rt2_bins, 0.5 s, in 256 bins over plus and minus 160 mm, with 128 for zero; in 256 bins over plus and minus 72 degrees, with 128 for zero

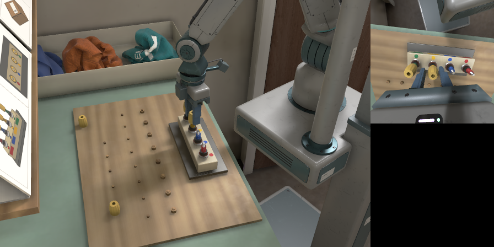R 225 325 107, -1 -1 -100, -98 18 1, 34. Base. Camera -544 916 867, 63 -46 -63, -59 -81 0

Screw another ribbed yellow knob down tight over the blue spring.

0 128 128 144 128 128 139 169 128 128 128
